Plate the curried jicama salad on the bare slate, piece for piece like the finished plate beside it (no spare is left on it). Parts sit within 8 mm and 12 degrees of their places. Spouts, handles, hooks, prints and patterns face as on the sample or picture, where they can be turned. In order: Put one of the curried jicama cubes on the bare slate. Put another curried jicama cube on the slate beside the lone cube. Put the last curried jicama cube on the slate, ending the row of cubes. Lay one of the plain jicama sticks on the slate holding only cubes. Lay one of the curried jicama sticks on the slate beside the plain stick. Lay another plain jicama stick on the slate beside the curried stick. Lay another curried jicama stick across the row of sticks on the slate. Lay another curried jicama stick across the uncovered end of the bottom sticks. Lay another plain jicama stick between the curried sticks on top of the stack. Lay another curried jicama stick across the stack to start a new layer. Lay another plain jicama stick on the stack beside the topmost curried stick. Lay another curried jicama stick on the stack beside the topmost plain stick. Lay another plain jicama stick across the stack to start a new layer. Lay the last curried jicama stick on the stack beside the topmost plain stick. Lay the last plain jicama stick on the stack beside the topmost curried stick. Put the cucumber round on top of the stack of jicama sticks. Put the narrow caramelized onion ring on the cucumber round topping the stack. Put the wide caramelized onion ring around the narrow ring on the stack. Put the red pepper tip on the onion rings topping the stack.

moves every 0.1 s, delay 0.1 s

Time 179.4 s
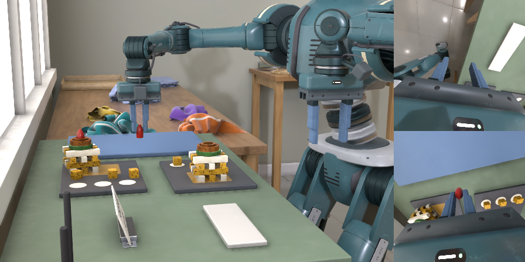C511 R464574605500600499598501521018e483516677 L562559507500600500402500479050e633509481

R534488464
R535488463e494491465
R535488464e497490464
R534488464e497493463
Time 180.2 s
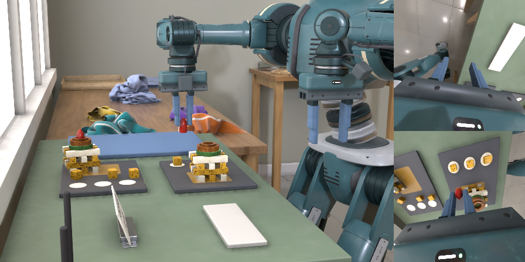C511 R494564574500600500598500521018e482511646 L562559507500600500402500479050e633509481

R528499470500499500500
R520505479
R511508488500500500500
R505508494
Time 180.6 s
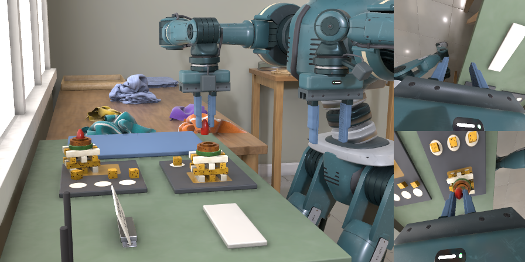C511 R504564563500600500598500522018e484512635 L562559507500600500402500479050e633509481

R501505498
R500503500
hold
hold
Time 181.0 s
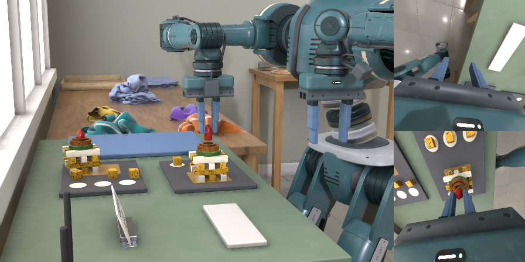C511 R505566562500600500598500522018e484513634 L562559507500600500402500479050e633509481

hold
R500501500
R500504501
R499510501
R499514500
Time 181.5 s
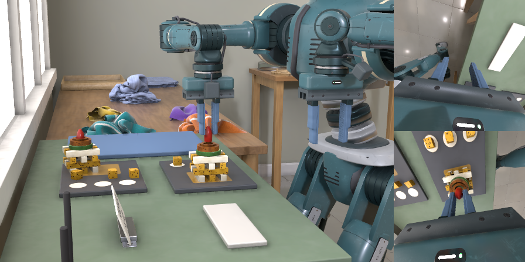C511 R505568562500600500598500522018e484514634 L562559507500600500402500479050e633509481

R500512500
R500507500
R500503500
hold
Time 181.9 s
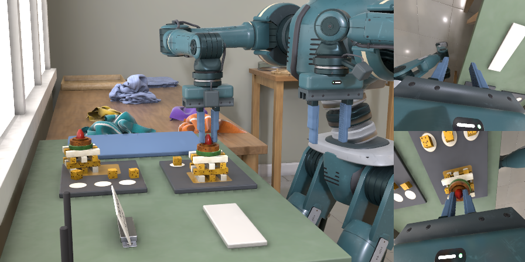C511 R505572562500600500598500522018e484516634 L562559507500600500402500479050e633509481

hold
R500500500500500500540
R500500500500500500540
R500500500500500500540
R500500500500500500540
